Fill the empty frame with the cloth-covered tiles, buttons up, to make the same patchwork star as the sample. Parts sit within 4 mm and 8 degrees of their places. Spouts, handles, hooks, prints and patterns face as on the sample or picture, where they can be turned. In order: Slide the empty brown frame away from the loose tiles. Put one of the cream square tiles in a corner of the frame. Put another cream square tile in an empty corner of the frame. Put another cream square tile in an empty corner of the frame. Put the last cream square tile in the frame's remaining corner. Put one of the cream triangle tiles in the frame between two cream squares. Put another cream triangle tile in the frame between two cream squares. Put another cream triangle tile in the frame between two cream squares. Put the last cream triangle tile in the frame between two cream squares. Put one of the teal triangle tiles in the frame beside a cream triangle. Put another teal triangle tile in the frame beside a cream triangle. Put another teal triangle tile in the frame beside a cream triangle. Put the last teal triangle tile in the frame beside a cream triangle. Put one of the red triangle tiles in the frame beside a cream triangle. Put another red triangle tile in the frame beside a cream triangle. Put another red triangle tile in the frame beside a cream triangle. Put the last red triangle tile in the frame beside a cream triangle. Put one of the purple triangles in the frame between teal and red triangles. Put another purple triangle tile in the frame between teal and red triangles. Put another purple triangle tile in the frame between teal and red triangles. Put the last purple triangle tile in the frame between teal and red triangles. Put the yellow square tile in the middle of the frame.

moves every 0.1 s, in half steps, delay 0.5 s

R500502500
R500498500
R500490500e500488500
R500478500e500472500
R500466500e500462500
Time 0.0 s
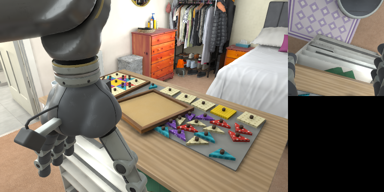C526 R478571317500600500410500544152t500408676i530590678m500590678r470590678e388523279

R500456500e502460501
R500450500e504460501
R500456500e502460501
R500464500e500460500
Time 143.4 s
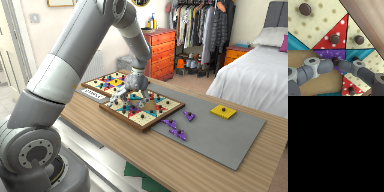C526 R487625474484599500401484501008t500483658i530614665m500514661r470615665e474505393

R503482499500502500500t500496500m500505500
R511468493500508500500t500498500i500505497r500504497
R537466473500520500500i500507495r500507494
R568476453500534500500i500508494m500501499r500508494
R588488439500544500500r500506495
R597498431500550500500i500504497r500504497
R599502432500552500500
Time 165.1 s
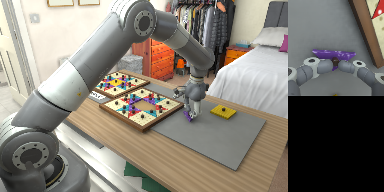C526 R555627459496599515476485596008t500482658i530623658m500514660r470620661e493516388

R397502532498560499500
R398502533500560500500
R401502532500556500500
R409504528500550500500
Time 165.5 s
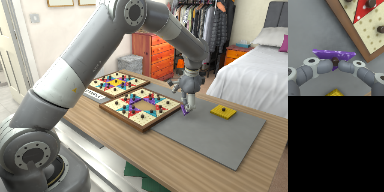C526 R546617462500599516499484599008t500482658i530617663m500514661r470615665e480506388

R432508522500536500500
R457512512499522502500
R481510506
hold
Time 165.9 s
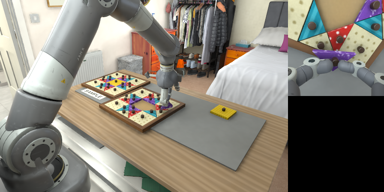C526 R523616470507599514544484589008t500482658i530615665m500514661r470616665e463500393

hold
R501502498500500500500
hold
hold
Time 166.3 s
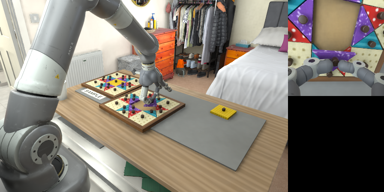C526 R510617474510599512563484576008t500482658i530615665m500514661r470616665e457499395

R502514501
R501528503500498500500
R499532502
R500526500
R501518498
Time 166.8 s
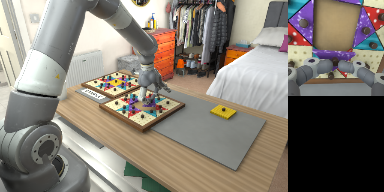C526 R509618474510599512564485576008t500482658i530615665m500514661r470616665e457499395

R503512497
R503510499
R501508498
hold
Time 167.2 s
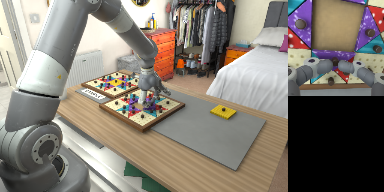C526 R510623474510599511563485576008t500482658i530615665m500514661r470616665e458500397

hold
Rt500501500m500498499r500502498
Rm500499500r500501499
Rt500499500m500501500r500501500
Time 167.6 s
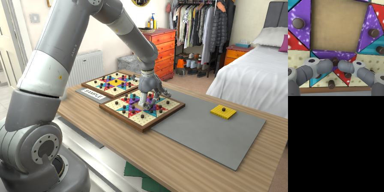C526 R510626474510599512563485576008t500482658i530615665m500514661r470616665e459501398

R500498500t500497500m500502500
R502482501500502500500t500496500m500504500
R511468500502504501500t500497500i500504497m500505500r500505496
R544468497503510503500t500499500i500507495r500507495
R581476493504516506500i500507494r500507494
R605488493506522507500i500505495r500505496
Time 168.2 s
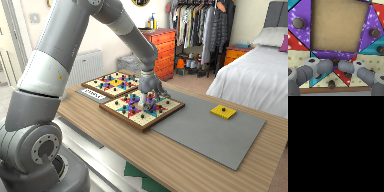C526 R510625474510599512563485576008t500482658i530615665m500514661r470614666e459501398

R613498492508526507500i500504496m500500499r500503497
R618502492510530508500i500503497r500505496
R618504492512530507500i500503497
R618502492512530507500i500503497
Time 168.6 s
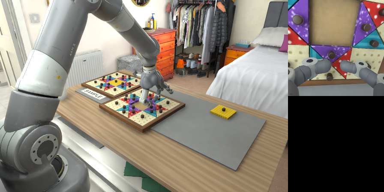C526 R514619474510599512566484573016t500479658i530619662m500518661r470619662e460500396

R615502493511530504500i500506495
R616502491511530504500i500507494
R616502491514530503500
R616502491514530503500
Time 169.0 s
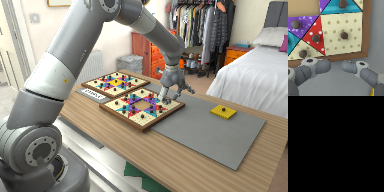C526 R542618472507598517582485555016t500479658i530619662m500519660r470623659e475509398

R613504492513528500500
R606506494511524500500
R594508494511520500500
R567514497507514498500
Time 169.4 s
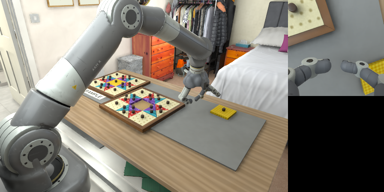C526 R564618470507597522592485537016t500479658i530621660m500519660r470625657e486517398

R539518497505510498500
R516514502
hold
hold
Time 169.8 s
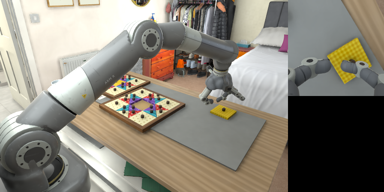C526 R592618468510595529598485513016t500479658i530624657m500519660r470625657e503537398

R497502501500500500500
hold
hold
R501514498
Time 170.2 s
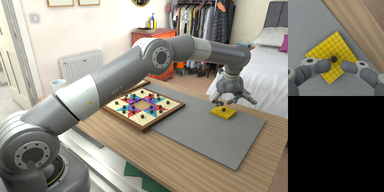C526 R600621468513594532599484507016t500479658i530624657m500519660r470625657e506543398

R500524500
R500530500
R500526500t500504500m500496500
R498518499t500505500m500495500
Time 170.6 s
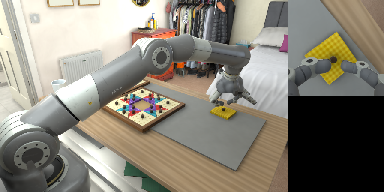C526 R600621468513594532599484507016t500479658i530624657m500519660r470625657e506542398

Rt500505500
R500502500t500504500m500495500
Rt500499500m500499500
Rt500500498i500499501m500497498r500498502
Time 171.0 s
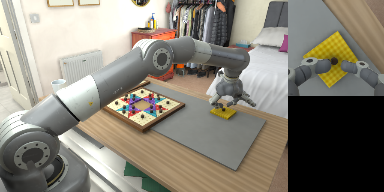C526 R600626468513594532599484507016t500479658i530624657m500519660r470625657e507544398

R501500498t500501498i500495504m500496497r500494505
R498484499500498500500t500503498i500493506m500496498r500493506
R494466500500490500500i500493506r500493506
R476456502500472500500i500492506r500492506
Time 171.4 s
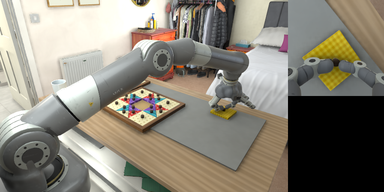C526 R600627468513594532599484507008t500483659i530624657m500515661r470625657e507544398

R455458507500452500500i500495504
R436470511500442500500r500496503
R428488512499440502500i500497502r500496503
R430500511499440502500i500499501r500496503
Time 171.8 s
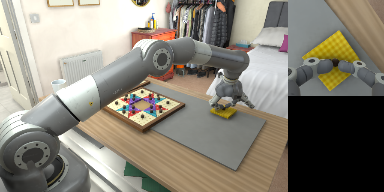C526 R599623468512594532598484510008t500483658i530619662m500514660r470619662e506543397

R432504511499438502500r500498501
R432502511499438502500i500499500
R434502512499438502500i500501499r500500499
R434504512499438502500i500501499r500497501
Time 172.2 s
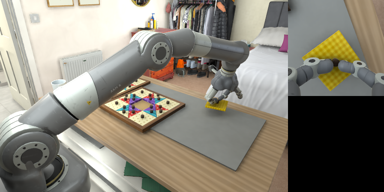C526 R588616470501594534589484543008t500483658i530614666m500514660r470613667e505538395

R436504511499440502500i500497502r500496502
R436502511499440502500
R438502513498438499500
R438504513498438499500
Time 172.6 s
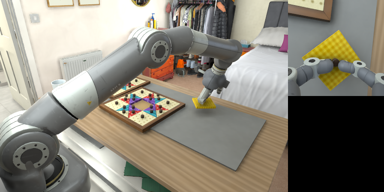C526 R571616473483594530554484583008t500483658i530611668m500514660r470610668e504536395

R436504513499440502500
R436502511499440502500
R436502511497440501500
R436504513497440501500
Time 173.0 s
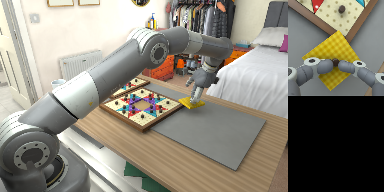C526 R557616475472594518510484598008t500483658i530609669m500514660r470606670e502537399

R435504515497438501500
R433502514499438502500
R432502511500440500500
R430502511500440500500
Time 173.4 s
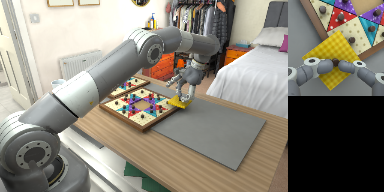C526 R545616477467594505470484594008t500483658i530609669m500514660r470606670e500538403

R428502512498440499500
R427502514498440499500
R424502515500440500500
R422502514499440502500
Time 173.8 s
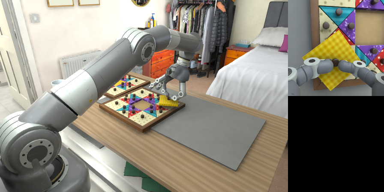C526 R528616480468594487427484566008t500483658i530609669m500514660r470606670e492537410

R423504512497444501500
R437508509498458499500
R457508506500472500500
R480506501500486500500
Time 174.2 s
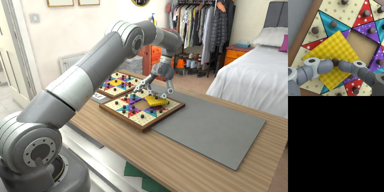C526 R514617483477594475406485531008t500483658i530609669m500514660r470606670e485533414

R496504501500496500500
hold
hold
R500516500
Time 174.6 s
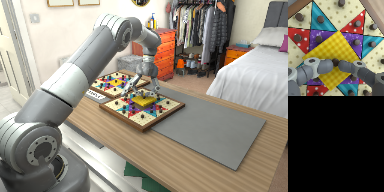C526 R499617485487594468401485494008t500483658i530609669m500514660r470606670e477529417

R500528500
R500532500
R500526500
R500518500
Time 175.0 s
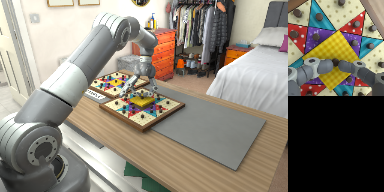C526 R498618485489594467402485490008t500483658i530609669m500514660r470606670e475528417

R500512500
R500510500
R501508498
hold
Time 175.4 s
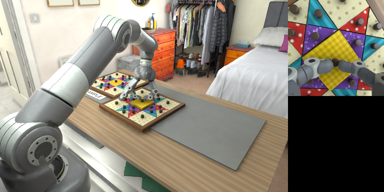C526 R498624485489594467402485490008t500483658i530609669m500514660r470606670e476530418

hold
Rt500502499i500499500
Rt500501500m500499500
R500502500t500499500i500501500m500501500
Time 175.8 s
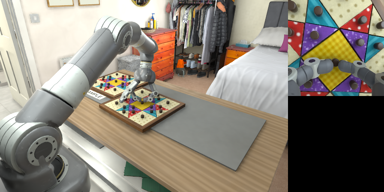C526 R498625485489594467402485490008t500483658i530609669m500514660r470606670e476531419

R500500500t500498500m500502500
R500486500t500496500m500504500
R501470498i500505496m500504500r500508495
R498448493t500489500m500511500r500512492
R498432487504502501500t500486501i500506495m500514500r500513491
R496424469512504502500i500514488r500511492
R494426451520504503500r500508494
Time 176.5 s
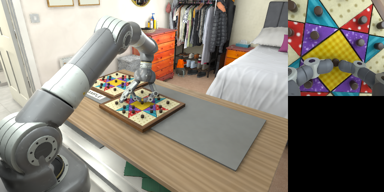C526 R498625485489594467402485490010t500482658i530610669m500515660r470606670e476530418

R492438435525504503500i500513489
R490452428528504504500t500499500
R490460428526504503500i500508493
R491462431520504503500i500505496r500500499
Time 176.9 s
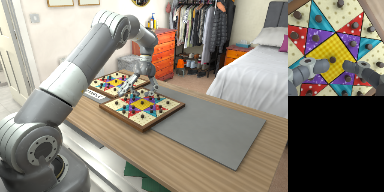C526 R498612483488595470402484491032t500471658i530611668m500527660r470618662e475520411

R492472446512502502500i500505496
R494482464506500502500i500501499r500501499
R498492482r500505496
R500498494r500505496
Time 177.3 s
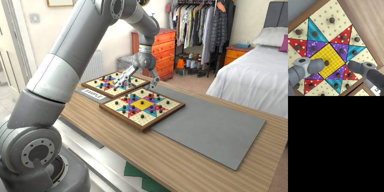C526 R496599469486598490402485491042t500466658i530620661m500531660r470624657e469499387

Rr500503497
Ri500502498
hold
Rr500503497
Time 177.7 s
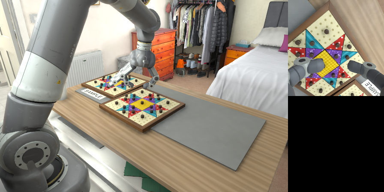C526 R494593459485599499402485490041t500466658i530624657m500531660r470621660e463492376

hold
hold
hold
hold
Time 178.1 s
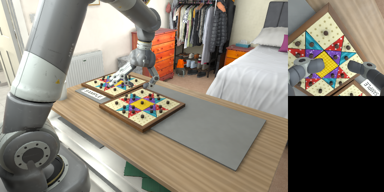C526 R494593459485599498402484490041t500466658i530623658m500531660r470623659e464493376

hold
hold
hold
hold
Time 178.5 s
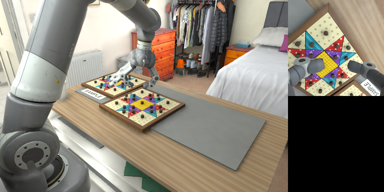C526 R494593459484599498402484490041t500466658i530623659m500531660r470622659e464493376

hold
hold
hold
hold
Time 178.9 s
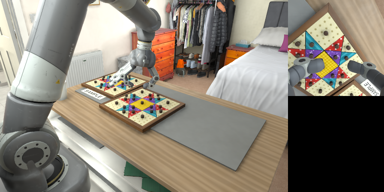C526 R494593459484599498402484490041t500466658i530623659m500531660r470622659e464493376

done
